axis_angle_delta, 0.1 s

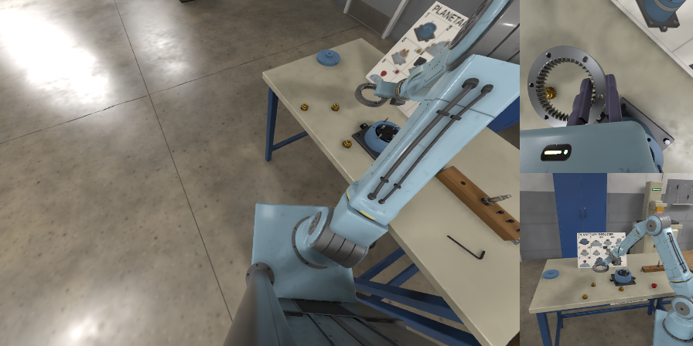R 584 -272 960, 64 -12 -76, -18 -98 1, 20. Camera 2 188 1428, 43 3 -90, 6 -100 0

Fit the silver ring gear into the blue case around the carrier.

position: -4.9 -1.4 1.4; rotation: 0.66 -0.31 -0.69 0.8; gripper: 0.0
